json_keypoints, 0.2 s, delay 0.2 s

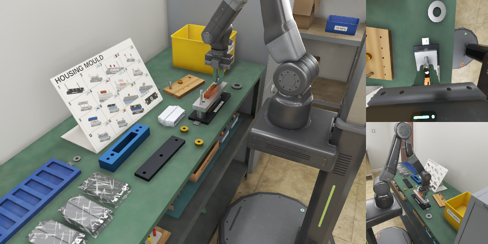R 388 -128 97, 0 -2 -100, -100 0 0, 11. Base. Camera -60 1014 761, 39 -71 -59, -88 -47 -2
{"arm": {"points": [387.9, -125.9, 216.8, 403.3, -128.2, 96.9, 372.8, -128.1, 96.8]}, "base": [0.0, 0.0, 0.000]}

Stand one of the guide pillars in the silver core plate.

{"arm": {"points": [388.5, -125.8, 216.4, 410.2, -129.2, 96.4, 366.7, -129.0, 96.5]}}
